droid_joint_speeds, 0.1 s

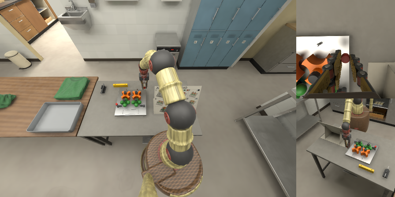R joints 5 29 30 74 0 46 15, 688 -52 930, 1 0 -100, -33 -94 0, 20. Torso joints 260. Base. Camera 46 165 1738, 51 -20 -84, -37 -93 0

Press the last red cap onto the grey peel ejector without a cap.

[-0.18, -0.47, 0.22, 0.54, 0.00, -0.30, 0.18, 0.92, 0.000, 0.000, 0.000, 0.00]
